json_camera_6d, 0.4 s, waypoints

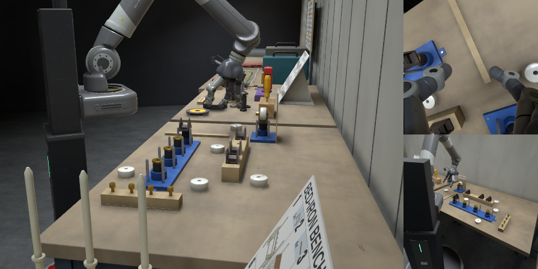R 55 -125 1621, -41 86 30, 60 1 80, 59, tips 0 -42 176, 30 125 157, 0 40 178, -30 120 161. Base. Camera 443, -1 -97 -26
{"arm": {"position": [0.055, -0.125, 1.621], "rotation": [-0.685, -0.511, 0.519, 0.601, 0.005, 0.799], "gripper": 0.059, "thumb": [0.000, -0.042, 0.176], "index": [0.030, 0.125, 0.157], "middle": [0.000, 0.040, 0.178], "ring": [-0.030, 0.120, 0.161]}, "base": [0.000, 0.000, 0.000]}

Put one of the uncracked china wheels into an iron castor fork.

{"arm": {"position": [0.113, -0.131, 1.690], "rotation": [-0.774, -0.633, -0.007, 0.137, -0.179, 0.974], "gripper": 0.059, "thumb": [0.000, -0.043, 0.176], "index": [0.030, 0.124, 0.158], "middle": [0.000, 0.041, 0.178], "ring": [-0.030, 0.125, 0.157]}, "base": [0.000, 0.000, 0.000]}
